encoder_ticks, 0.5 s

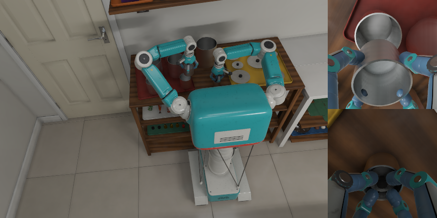R joints 104 33 -68 110 101 -93 10, 360 -16 54, 1 0 -100, 1 100 0, 19, tips 0 -16 122, 15 0 122, 0 16 122, -16 0 122. L joints 132 66 -92 116 119 -85 -26, 401 171 158, 12 3 -99, 17 98 5, 58, tips 0 35 122, 36 0 122, 0 -37 122, -36 0 122. Torso joints 251. Base. Camera -740 289 1267, 60 5 -80, -6 -99 -11
3235,2420,1279,3297,3199,985,2164,19,0,-16,122,15,0,122,0,16,122,-16,0,122,3548,2798,1006,3368,3403,1085,1747,58,0,35,122,36,0,122,0,-37,122,-36,0,122,251,0,0,2048

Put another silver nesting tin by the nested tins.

3254,2425,1298,3285,3224,967,2158,24,0,-19,123,18,0,123,0,18,123,-18,0,123,3548,2798,1006,3368,3403,1085,1747,44,0,2,106,-10,-1,94,1,9,95,9,-1,96,251,0,0,2048
